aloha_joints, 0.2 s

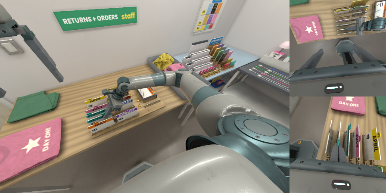R joints 67 32 -83 111 -101 55 -15, 533 39 906, 1 61 -79, 100 -1 0, 2. L joints 122 37 -85 112 -56 102 -100, 462 155 1279, 0 0 -100, 0 -100 0, 128. Torso joints 740. Base. Camera 126 -36 1463, 59 -31 -75, -46 -89 0
[2.135, 0.644, -1.475, 1.959, -0.979, 1.782, -1.740, 1.00, 1.173, 0.564, -1.444, 1.938, -1.764, 0.961, -0.258, 0.02, 0.740, 0.000, 0.000, 0.000]

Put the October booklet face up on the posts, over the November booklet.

[2.136, 0.645, -1.475, 1.960, -0.978, 1.782, -1.739, 1.00, 1.232, 0.568, -1.409, 1.976, -1.710, 1.010, -0.212, 0.00, 0.740, 0.000, 0.000, 0.000]
